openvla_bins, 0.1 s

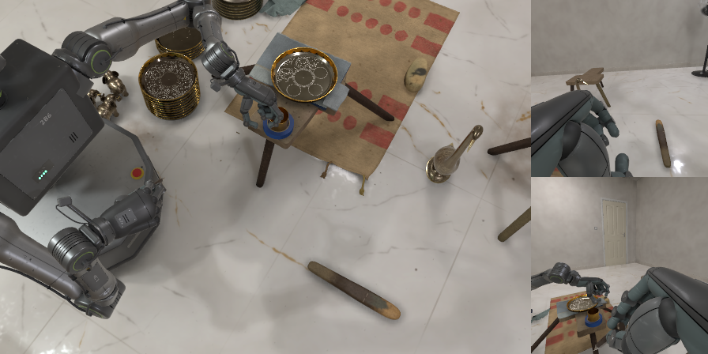R -288 26 1119, 10 -33 94, 91 -35 -22, 1, tips 18 40 148, 26 56 147, 9 62 150, -12 51 67, -26 50 61. L -6 -149 1381, 11 82 56, -98 -2 21, 15, tips 20 -33 128, 21 -79 129, 8 -52 88, -12 -48 78, -26 -46 71. Camera 1732, 0 -42 -91

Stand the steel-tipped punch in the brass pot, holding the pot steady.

128 128 128 128 128 128 0 128 128 128 128 128 128 128 128 128 128 128 128 128 128 128 131 119 138 124 120 118 34 128 128 128 128 128 128 128 128 128 128 128 128 128 128 128
